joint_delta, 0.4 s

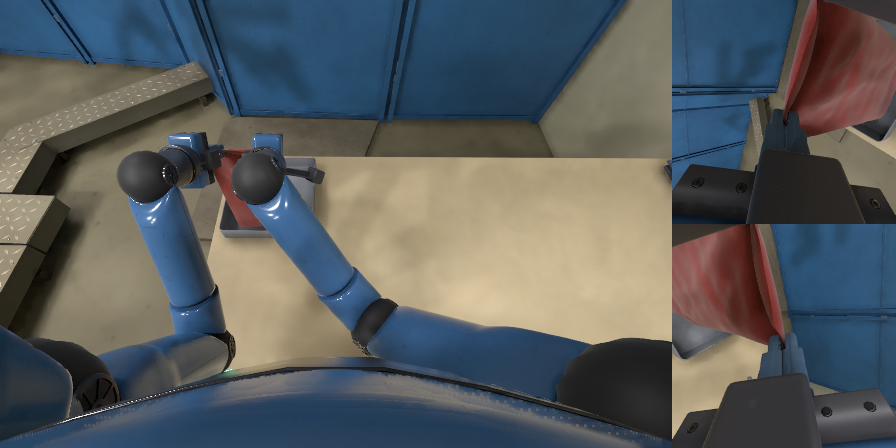R joints -48 26 108 -33 -90 -55, 557 130 1135, 79 7 -60, 61 -5 79, 5. L joints 11 9 136 14 -94 -94, 558 256 1136, 79 -8 -61, -61 -3 -79, 4. Torso joints 719. Base. Head 0 60. Camera 98 0 1628, 50 0 -87, 0 -100 0

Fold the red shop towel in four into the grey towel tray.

R499496499500504503501 L500495497500508498501 T521 B500500500 E499500
